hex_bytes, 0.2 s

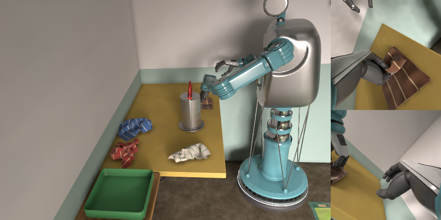R 322 725 1785, -66 74 9, -74 -67 9, 37, tips 15 21 124, 21 73 125, 4 73 125. L 172 839 1599, -31 95 3, -9 0 -100, 0, tips 15 -42 122, 20 -57 124, 4 -56 124. Base. Camera 865, -4 48 87, 100 8 0

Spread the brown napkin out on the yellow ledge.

8008008008008008009BB8008008008008008008008008007FC81E7F77797FE82DFFF7FB82080D8027EB808800800800800800800
